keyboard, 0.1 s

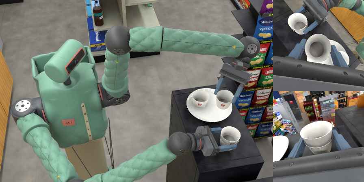R 327 1056 741, 96 17 21, 22 -1 -98, 71. L 322 956 876, -40 76 -51, -77 1 63, 66. Camera 1101, -2 72 69, 100 3 0

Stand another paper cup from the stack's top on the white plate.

R> x3 L> a1 f3 w21 e3 x2
